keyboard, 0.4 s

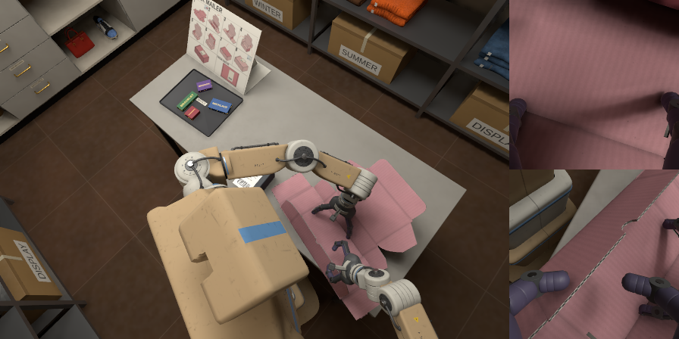R 163 1065 131, -38 83 42, 31 -31 90, 46, tips 0 -30 130, 0 32 131. L 185 1110 258, -25 93 -29, -77 -1 64, 126, tips 0 75 146, 0 -76 145. Base. Camera 1125, -8 91 40, 100 9 0

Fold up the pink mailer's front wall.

R> a15 f20 s77 k15 q3 j1 z3 thumb 0 -2 1 L> x7 index 0 2 2
